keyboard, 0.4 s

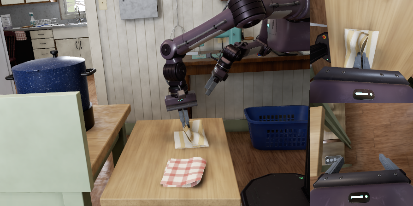R 226 430 1571, -56 83 6, 11 0 99, 110. L 81 444 1148, 14 99 0, -99 14 3, 3. Camera 1224, -2 29 96, 100 8 0

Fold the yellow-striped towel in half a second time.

L> a17 f27 s2 j7 x3
